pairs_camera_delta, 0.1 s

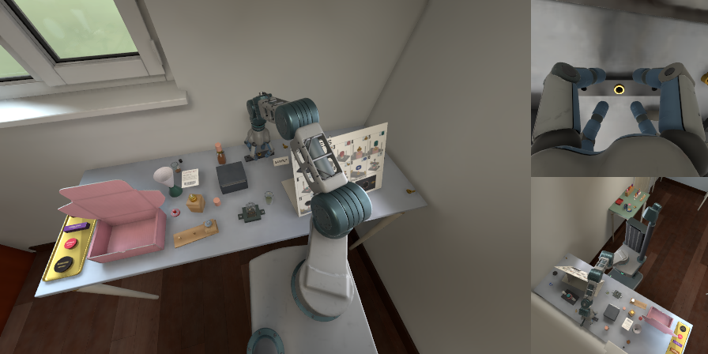R -31 -127 978, 0 58 81, 91 34 -25, 62, tips 0 -41 157, 40 0 157, 0 40 157, -40 0 158. Base. Head -6 54. Camera 1555, 0 -58 -81

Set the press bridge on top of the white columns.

position x=+0 y=+8 z=+11 rotation rx=+0.2 ry=-0.1 rz=+0.0 grip=-1 index index_x=+0 index_y=+0 index_z=+0 middle middle_x=+0 middle_y=+0 middle_z=+0 ring ring_x=-1 ring_y=+0 ring_z=+0 | base forward=+0 left=+0 turn_left=+0.0
